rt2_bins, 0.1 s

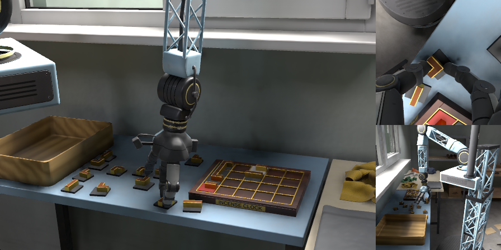R 464 55 30, -17 3 -98, 30 95 -3, 22, tips 0 -27 176, 30 124 157, 0 19 178, -30 124 157. Camera -61 -992 624, 47 82 -33, 86 -51 -3

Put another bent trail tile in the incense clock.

0 128 128 129 128 128 128 245 128 131 127 128 126 130 128 124 126 128 126 130
